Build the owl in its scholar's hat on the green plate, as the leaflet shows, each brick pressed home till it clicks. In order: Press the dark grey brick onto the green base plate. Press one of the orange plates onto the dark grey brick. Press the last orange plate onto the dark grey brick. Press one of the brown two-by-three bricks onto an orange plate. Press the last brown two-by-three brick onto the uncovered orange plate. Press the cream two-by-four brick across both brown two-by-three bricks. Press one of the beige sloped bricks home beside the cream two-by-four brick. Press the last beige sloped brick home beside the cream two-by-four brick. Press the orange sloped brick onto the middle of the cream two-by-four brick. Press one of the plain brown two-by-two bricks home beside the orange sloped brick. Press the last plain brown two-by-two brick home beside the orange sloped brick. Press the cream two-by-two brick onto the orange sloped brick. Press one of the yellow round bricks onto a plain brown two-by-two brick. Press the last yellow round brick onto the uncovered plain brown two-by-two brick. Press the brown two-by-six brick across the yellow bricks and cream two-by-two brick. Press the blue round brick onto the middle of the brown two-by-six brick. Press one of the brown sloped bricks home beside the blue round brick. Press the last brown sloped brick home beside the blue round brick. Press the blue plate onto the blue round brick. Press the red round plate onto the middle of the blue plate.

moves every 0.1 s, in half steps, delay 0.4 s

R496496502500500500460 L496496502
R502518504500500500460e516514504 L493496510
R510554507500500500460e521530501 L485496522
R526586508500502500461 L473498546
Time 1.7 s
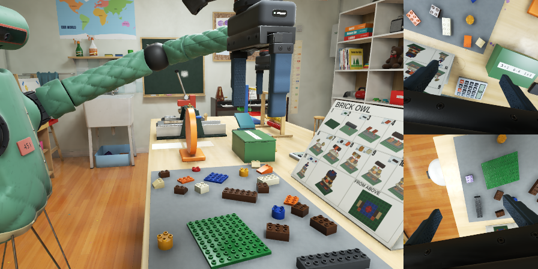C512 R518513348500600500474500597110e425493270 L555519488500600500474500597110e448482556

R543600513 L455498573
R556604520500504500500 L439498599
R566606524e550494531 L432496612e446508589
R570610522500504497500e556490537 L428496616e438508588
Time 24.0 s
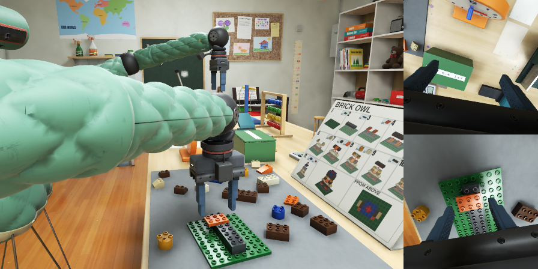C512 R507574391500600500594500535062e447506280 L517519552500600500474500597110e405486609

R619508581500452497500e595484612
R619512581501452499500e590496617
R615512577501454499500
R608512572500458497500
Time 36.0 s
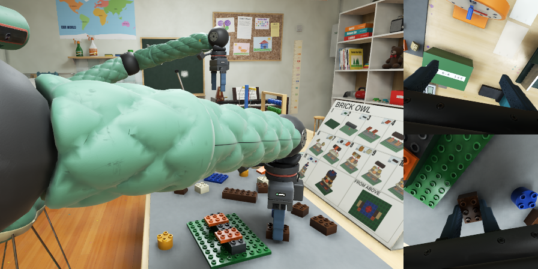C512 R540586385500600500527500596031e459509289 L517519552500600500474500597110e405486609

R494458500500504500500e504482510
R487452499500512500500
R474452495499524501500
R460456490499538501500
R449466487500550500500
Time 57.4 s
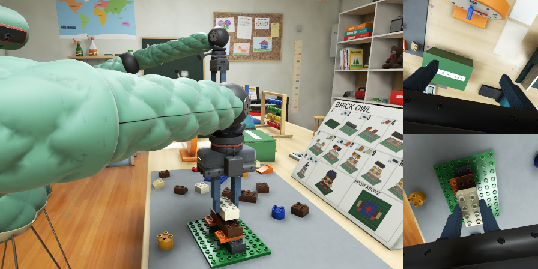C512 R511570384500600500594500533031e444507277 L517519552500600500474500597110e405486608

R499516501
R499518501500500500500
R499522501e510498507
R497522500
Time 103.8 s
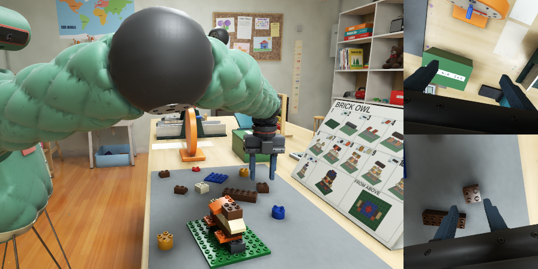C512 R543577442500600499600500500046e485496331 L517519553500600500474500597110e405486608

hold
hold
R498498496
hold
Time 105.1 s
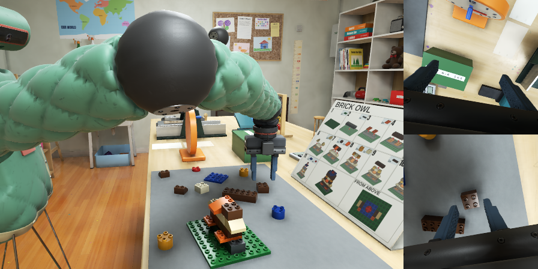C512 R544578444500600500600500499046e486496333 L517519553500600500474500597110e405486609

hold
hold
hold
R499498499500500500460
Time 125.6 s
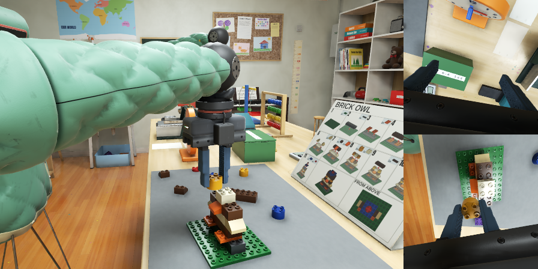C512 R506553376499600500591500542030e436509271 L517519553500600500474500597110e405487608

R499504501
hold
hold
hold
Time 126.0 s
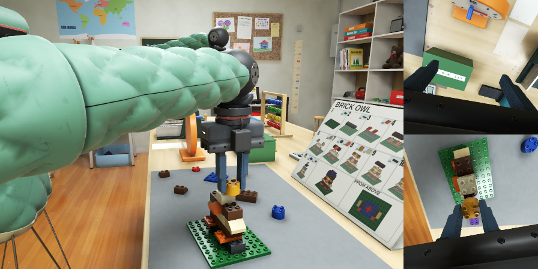C512 R513556376500600500594500533030e439509273 L517519552500600500474500597110e405487608

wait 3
R499508501
R499518501
R497522503
R497518503
R497514503e509496505
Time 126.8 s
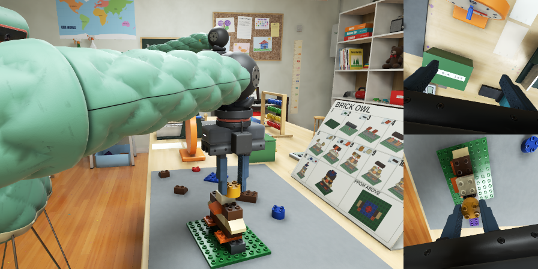C512 R513557376500600500594500533030e439509273 L517519553500600500474500597110e405487608

R497508500
R497506500
R497508500
R499512501
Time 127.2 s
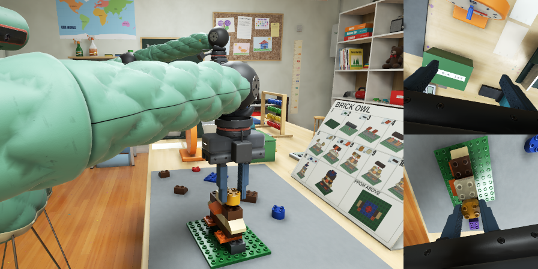C512 R514561376500600500594500533030e440510273 L517519552500600500474500597110e405487608

R499516501
R499514501
hold
R497506500
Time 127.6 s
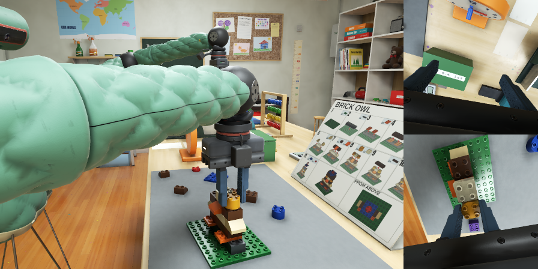C512 R514563376500600500594500533030e439510273 L517519553500600500474500597110e405487608

R497500500
R497498500
hold
hold
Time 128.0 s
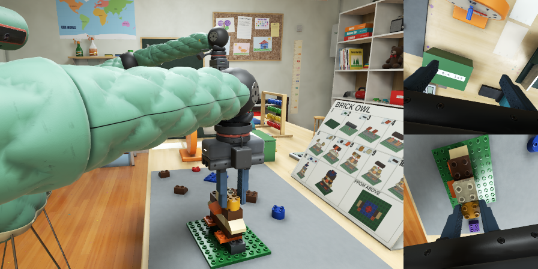C512 R514564376500600500594500533030e440510273 L517519553500600500474500597110e405487608

hold
R496498502500500500516
hold
hold
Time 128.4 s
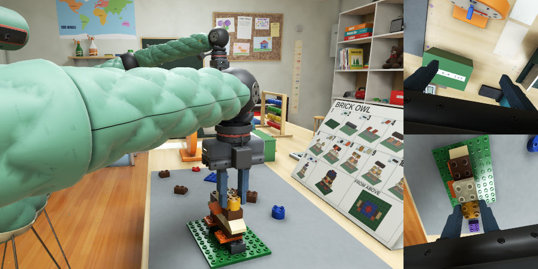C512 R514564376500600500594500533030e440511273 L517519552500600500474500597110e405487608

R499496501
R499490501
R499466501
R499442504
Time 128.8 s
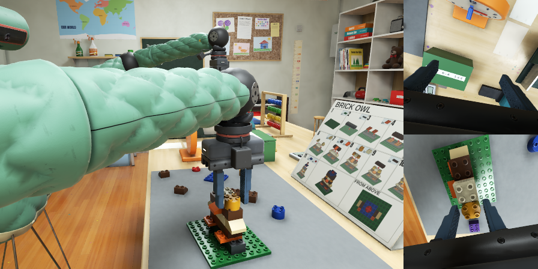C512 R513564376500600500594500533043e440511273 L517519553500600500474500597110e405487608

R500442517499502499500e520466522
R505458535499506499500e533462532
R512480569500512500500e556458551
R519496596500518500500e575458569
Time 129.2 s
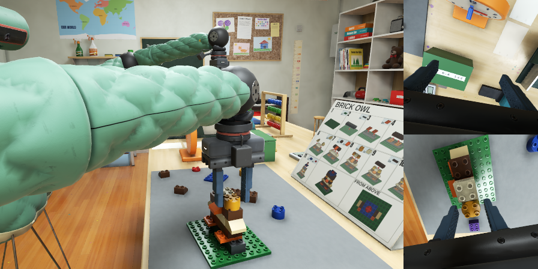C512 R513563376500600500594500533046e440510273 L517519552500600500474500597110e405487608

R523508618500520500500e588452590
R526516630500522500500e594454604
R526526635500524500500e596464611
R524532637501524499500e593474617
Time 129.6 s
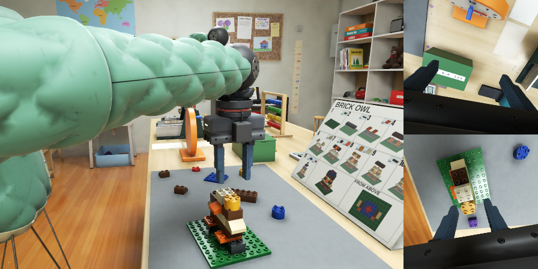C512 R515553384500600500596500529046e445503278 L517519553500600500474500597110e405486609

R524540637501524499500e589482621
R527542637501524499500e585486628
R527544637501524499500e581496632
R526542632501524499500e574504634
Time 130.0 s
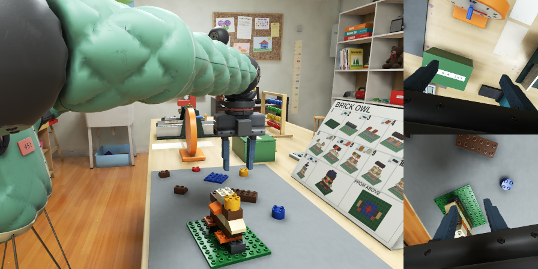C512 R521557409500600499599500513046e462494297 L517519553500600500474500597110e405487608

R526540632501524499500e567508636
R526538632501524499500e561514639
R524536625501522499500e551516635
R522528610501520499500
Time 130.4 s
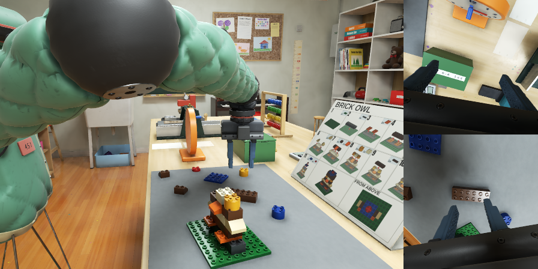C512 R527566437500600500600500496046e478490322 L517519553500600500474500597110e405486608

R517518580501514499500
R511508549501510499500
R505502518
hold
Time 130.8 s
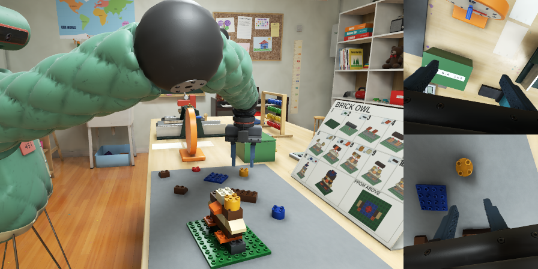C512 R532575465499600499598500479046e490490349 L517519553500600500474500597110e405486609

hold
hold
hold
hold
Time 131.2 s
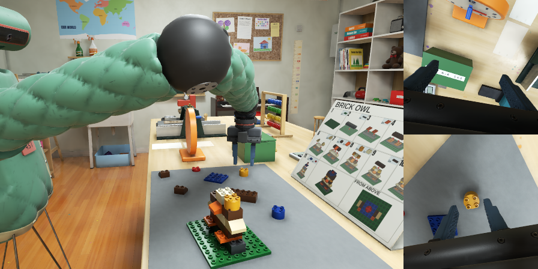C512 R535578477500600499596500472046e493492361 L517519553500600500474500597110e405486608

R498498496
R501498493
hold
hold
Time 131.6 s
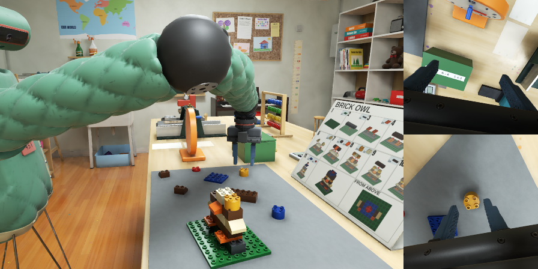C512 R535578477500600500596500472046e493492361 L517519553500600500474500597110e405486609

hold
R497516500
R496532499
R497538497
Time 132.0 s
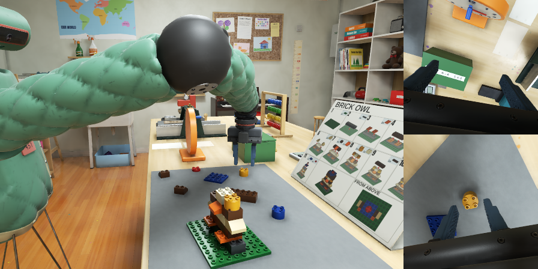C512 R535578477500600500596500472046e493492360 L517519553500600500474500597110e405486609

R499528499
R499516499
hold
hold
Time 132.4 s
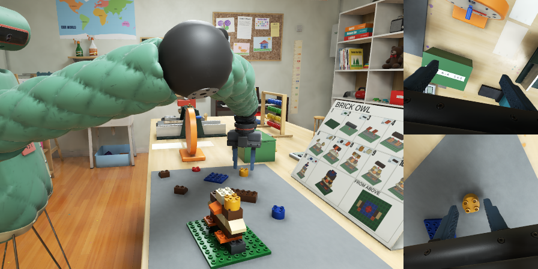C512 R535582477500600500596500472046e494494361 L517519553500600500474500597110e405486609

hold
hold
R499498499500500500460
R499498499500500500460
R499496499500500500460
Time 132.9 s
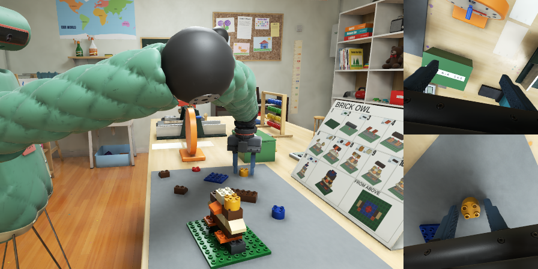C512 R535586477500600500596500472046e494496361 L517519553500600500474500597110e405486609

R497496497500500500460
R497496497500500500490
R500498497500500500490
R500494497501500499490
R499482499
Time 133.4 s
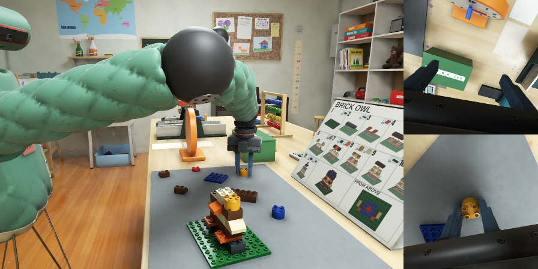C512 R535586477500600500596500472030e495496361 L517519553500600500474500597110e405486609

R498466496
R494454483500496500500e496488496
R486452465500492500500e491484478
R477448434500486500500e482484444
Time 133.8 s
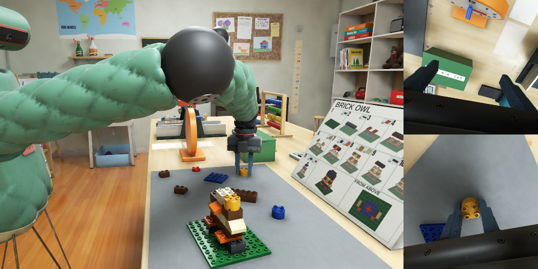C512 R535585477500600500596500472030e494496361 L517519553500600500474500597110e405486609

R469448405500482500500
R462448381500476503500
R457446368500474503500
R457448365499472501500e448502381
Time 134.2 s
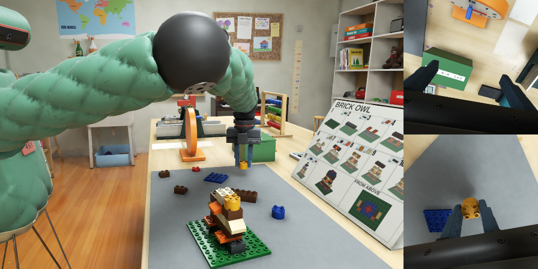C512 R533577472501600500597499476030e492492357 L517519553500600500474500597110e405486609

R457450365499472501500e441502383
R457452365499472501500e436512384
R457458368499472501500e434522390
R457462365499472501500e427530389
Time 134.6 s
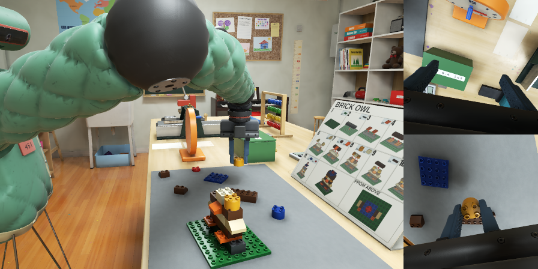C512 R527568451500600501600500490030e484489333 L517519553500600500474500597110e405486608

R457468368499472501500e425536398
R459478375499474501500e426538407
R463488391499478501500
R473496419497484500500
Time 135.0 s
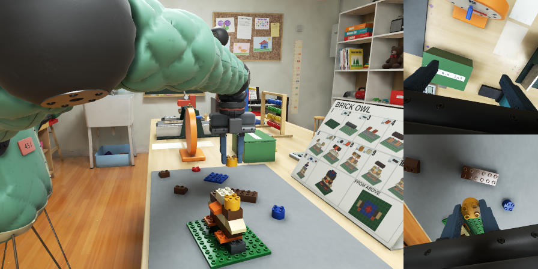C512 R517557420501600501599499513030e469491307 L517519553500600500474500597110e405486609

R482504450497490500500
R491508478499494501500
R497510494
R499508501
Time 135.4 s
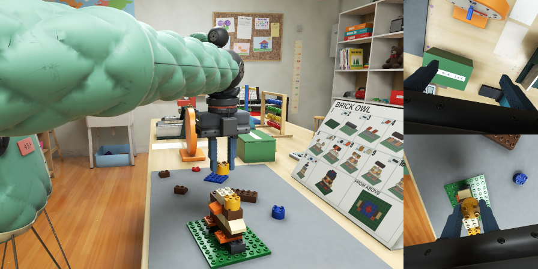C512 R509553396500600501595499530030e451499285 L517519552500600500474500597110e405487608

R499506501
R497502500
R497500500
hold
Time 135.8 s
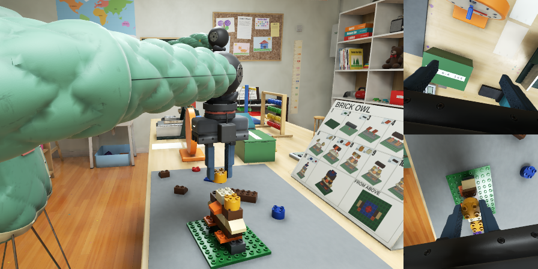C512 R508556391500600500594500533030e447503280 L517519553500600500474500597110e405487608

hold
hold
hold
R497496503
R496496504
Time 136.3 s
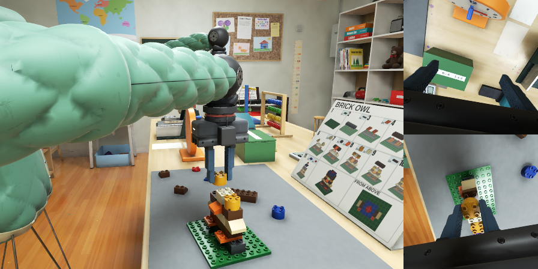C512 R508557391500600500594500533030e447503280 L517519552500600500474500597110e405487608

R496496504
hold
R497496503
hold
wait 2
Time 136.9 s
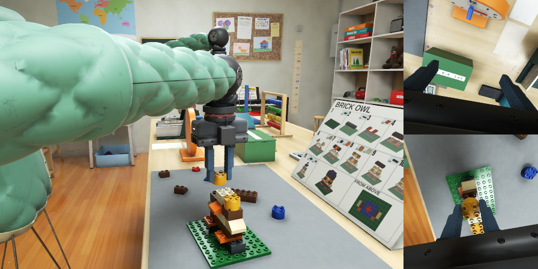C512 R508557391500600500594500533030e447503280 L517519552500600500474500597110e405487608

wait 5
R497508500
R499518499499500499500
R499522499
R500518500
R499514501
R497510500
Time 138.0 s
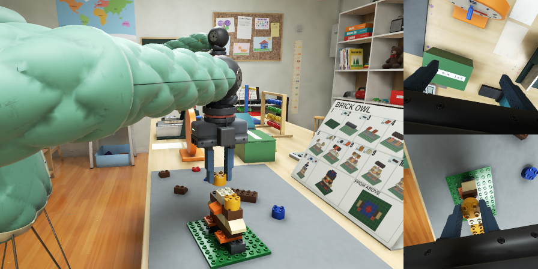C512 R508558391500600500594500533030e447503280 L517519553500600500474500597110e405487608

R497508500e507496507
R497508503
R497512503
R499514501
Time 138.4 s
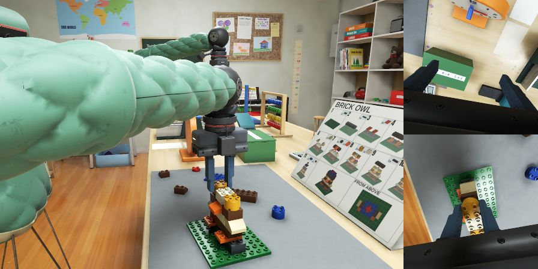C512 R508562391500600500594500533030e448505280 L517519552500600500474500597110e405487608

R497514500
hold
R497506500
R497500500
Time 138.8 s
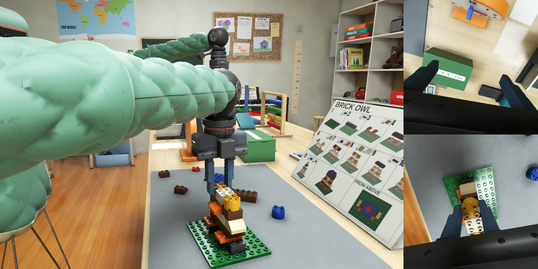C512 R508564391500600500594500533030e448505280 L517519552500600500474500597110e405487608

R497498500
hold
hold
R496498502500500500516
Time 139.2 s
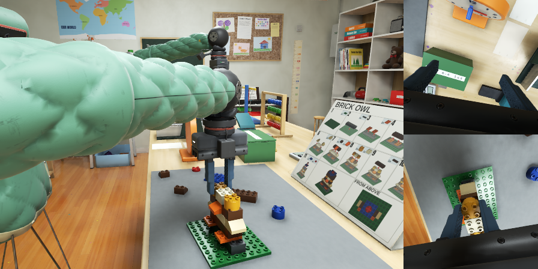C512 R508564391500600500594500533030e448505280 L517519553500600500474500597110e405487608

hold
hold
hold
R499480501
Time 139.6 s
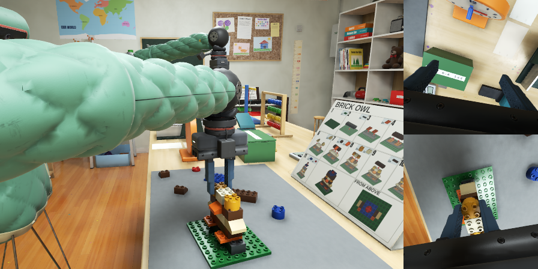C512 R508564391500600500594500533030e448505280 L517519553500600500474500597110e405487608

R499450501
R500436508500496500500
R505444518500490500500e519470524
R514464535500480500500
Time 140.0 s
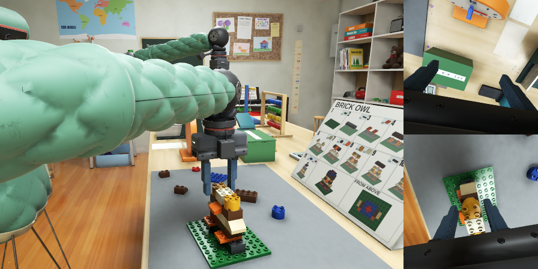C512 R508564391500600500594500533046e448505280 L517519552500600500474500597110e405487608

R523482557500466500500
R529502574500454500500
R533520587500446500500
R536542593501442499500e577490584
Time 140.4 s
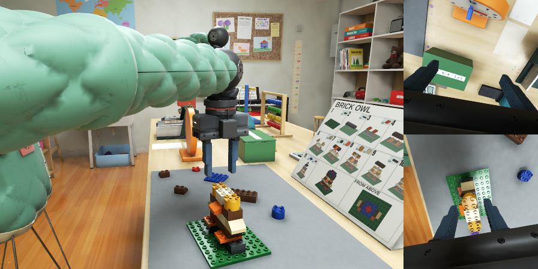C512 R509553393500600500593500538046e448502282 L517519553500600500474500597110e405487608

R536568593501442499500e578502589
R535582588501446499500e576516586
R532588583501448499500e573528586
R527574567501458499500
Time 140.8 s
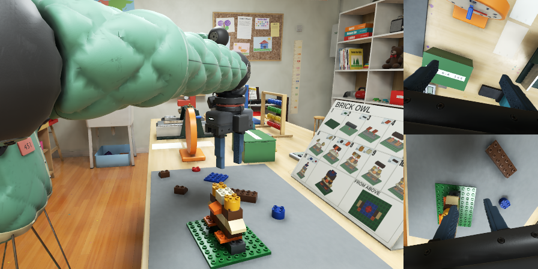C512 R516555409500600500574500567046e459497293 L517519553500600500474500597110e405487608

R518552545501472499500
R508528524501484499500
hold
R499500501
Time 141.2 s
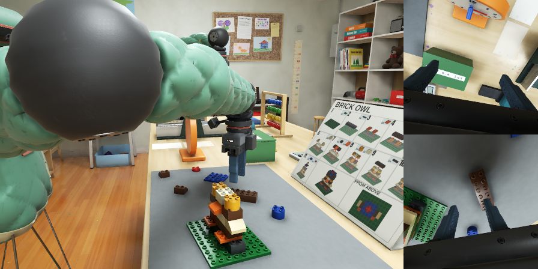C512 R523572427500600500544500590046e473498310 L517519553500600500474500597110e405487608

hold
hold
hold
hold
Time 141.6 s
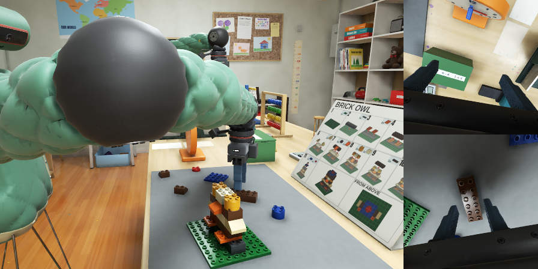C512 R525578432500600500534500594046e478501315 L517519553500600500474500597110e405486608

R497498497
hold
R499498499
hold
hold
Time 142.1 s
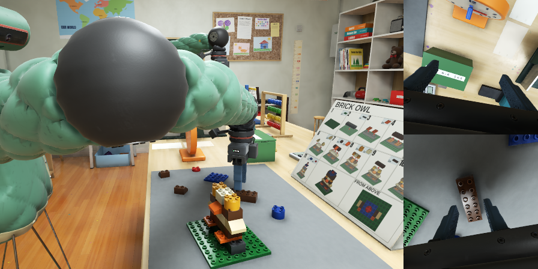C512 R525578432500600501535499594046e478501316 L517519553500600500474500597110e405487608

R499514501
R499532501
R497538500
R499528499
R499514499
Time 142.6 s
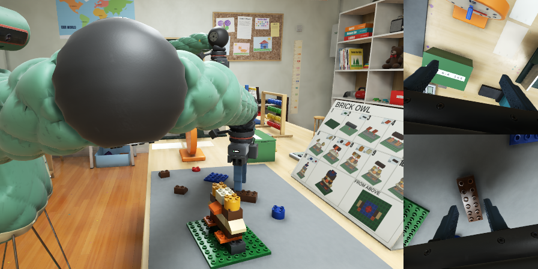C512 R525578432500600501535499594046e478502315 L517519553500600500474500597110e405487608

hold
hold
hold
hold
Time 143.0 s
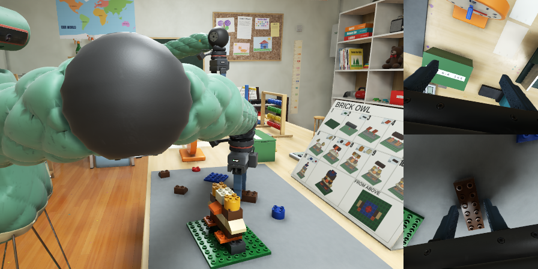C512 R525585432500600500535500594046e479505316 L517519553500600500474500597110e405487608

R499498501500500500460
R499498501500500500460e507498513
R497496500499500499460
R497494500499500499460
hold
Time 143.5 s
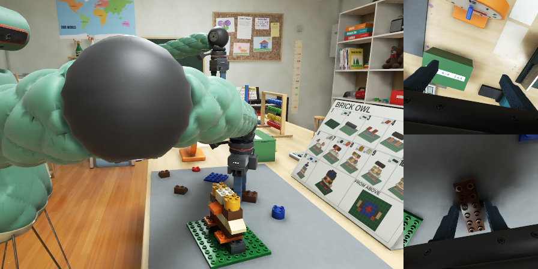C512 R525586432500600501535499594046e479505316 L517519553500600500474500597110e405487608

R499498499
R499492499
R499460499
R499422499
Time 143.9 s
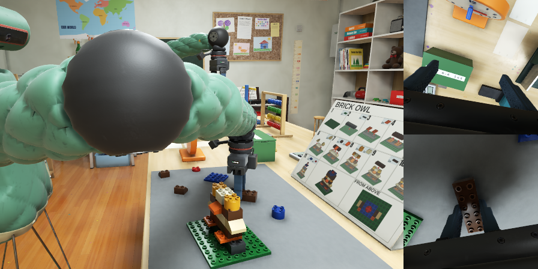C512 R525586432501600500535500594031e480504316 L517519553500600500474500597110e405487608

R494398489500506500500e489466497
R488392472500514500500e478466482
R480400445500528500500e464472460
R476414421500542500500e452482443
R471432400500552500500e442494428
